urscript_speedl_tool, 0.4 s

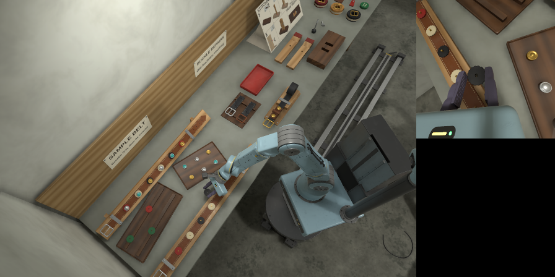R -69 1343 399, -69 64 -34, -45 0 89, 34. Base. Camera 1419, -4 89 44, 100 5 0

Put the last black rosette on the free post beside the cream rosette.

speedl(in_tool([-0.097, -0.045, -0.039, -0.02, 0.00, 0.01]), a=5)
rq_move(150)
set_base([0.000, 0.000, 0.000])
